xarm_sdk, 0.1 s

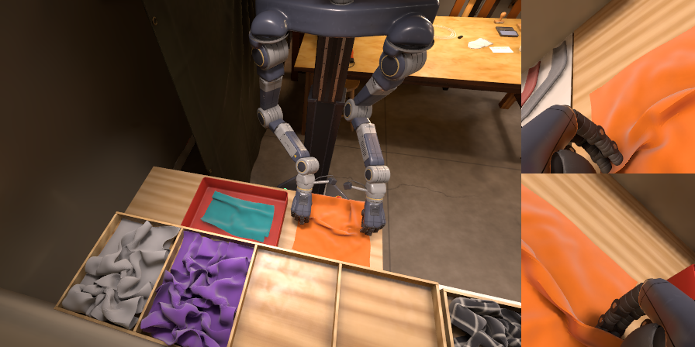R 404 -5 15, 2 0 -100, 100 4 2, 6, tips 15 33 124, 24 54 125, 7 53 125, -10 40 66, -21 39 60. L 395 233 16, 3 1 -100, -99 -16 -3, 6, tips 15 -33 124, 24 -55 126, 6 -54 126, -10 -40 67, -22 -39 59. Base. Camera 925 16 1017, -57 -21 -80, -26 96 -7
right.set_servo_cartesian([404.0, -5.0, 15.3, 178.6, 0.0, 92.6])
right.set_gripper_position(54)
right.move_thumb(14.5, 32.7, 123.9)
right.move_index(24.0, 54.3, 125.5)
right.move_middle(6.7, 53.3, 125.4)
right.move_ring(-9.7, 40.2, 66.0)
right.move_little(-21.4, 39.4, 59.7)
left.set_servo_cartesian([394.8, 232.9, 15.7, -178.3, 0.2, -80.7])
left.set_gripper_position(57)
left.move_thumb(14.9, -32.8, 124.5)
left.move_index(23.8, -54.9, 125.8)
left.move_middle(6.4, -53.7, 125.9)
left.move_ring(-9.7, -40.2, 66.6)
left.move_little(-21.6, -39.0, 59.3)
base.move(0.0, 0.0, 0.0)

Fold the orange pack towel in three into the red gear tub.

right.set_servo_cartesian([401.2, -7.0, 11.9, 178.7, 0.0, 92.6])
right.set_gripper_position(0)
right.move_thumb(14.5, 36.7, 124.9)
right.move_index(23.9, 49.3, 125.5)
right.move_middle(6.6, 48.3, 125.3)
right.move_ring(-9.8, 40.3, 65.2)
right.move_little(-21.0, 39.5, 59.0)
left.set_servo_cartesian([392.6, 231.7, 12.9, -178.5, 0.1, -80.8])
left.set_gripper_position(3)
left.move_thumb(14.9, -38.8, 124.5)
left.move_index(23.8, -48.9, 125.8)
left.move_middle(6.4, -47.7, 125.9)
left.move_ring(-9.7, -40.2, 66.7)
left.move_little(-21.5, -39.0, 59.2)
